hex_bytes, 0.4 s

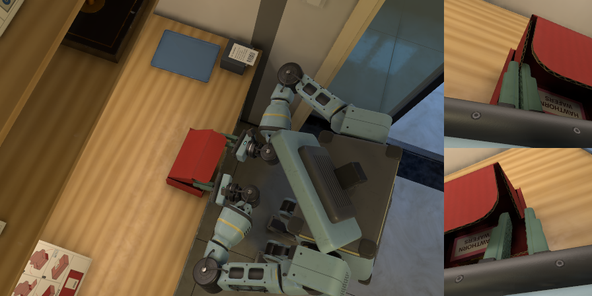R 103 1465 564, -85 34 41, 46 7 89, 18. L 12 1470 384, -93 23 28, 27 -9 96, 2. Base. Camera 1591, 7 94 34, 100 -7 0

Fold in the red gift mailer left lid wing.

998ACC76A7713E979178F800800800800800800FED800800800
